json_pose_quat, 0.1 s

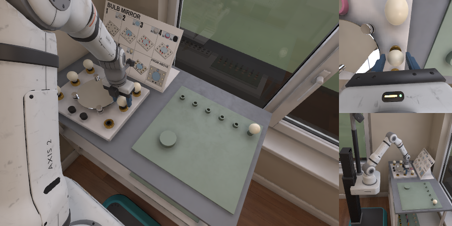R 494 275 77, 0 0 -100, 21 -98 0, 57. Base. Camera 205 -106 671, 50 26 -82, 56 -82 8
{"arm": {"position": [0.494, 0.275, 0.077], "rotation": [0.000, 0.994, 0.105, 0.001], "gripper": 0.057}, "base": [0.000, 0.000, 0.000]}

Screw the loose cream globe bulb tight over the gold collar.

{"arm": {"rotation": [0.000, 0.985, 0.174, 0.001], "gripper": 0.017}}
